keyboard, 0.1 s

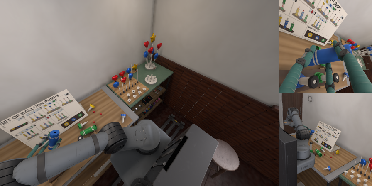R -526 614 133, -17 45 87, -12 -89 44, 59. Base. Camera 846, 0 78 63, 100 0 0

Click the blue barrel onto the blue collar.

> d7 r7 s7 i5 q4 l2 x9
